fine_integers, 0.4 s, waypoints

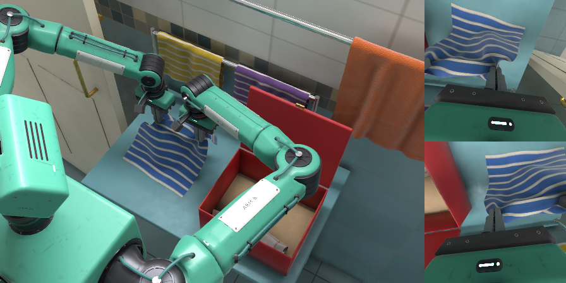R 589 6 166, -1 1 -100, -2 100 1, 2. L 584 159 165, -1 1 -100, -1 100 1, 2. Base. Camera -87 -480 1328, 48 31 -82, 53 -85 -1
58943,648,16595,330,-31341,-137,182,58423,15856,16480,176,-31316,-99,225,0,0,0

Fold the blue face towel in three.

58032,443,21607,319,-31319,-107,0,57536,15782,21439,181,-31289,-101,0,0,3,4
